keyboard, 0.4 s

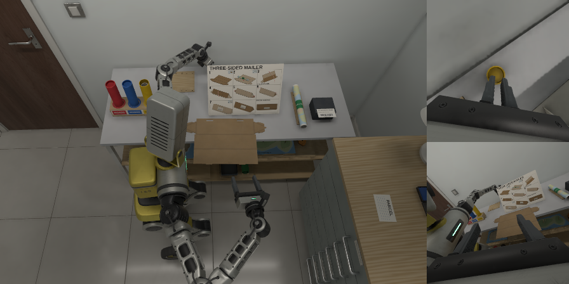R 118 1135 469, -21 21 95, 96 24 16, 80. L -29 1437 1363, 31 91 29, 69 0 -72, 14. Base. Camera 1508, 0 87 49, 100 0 0

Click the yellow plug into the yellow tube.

L> d5 f20 w5
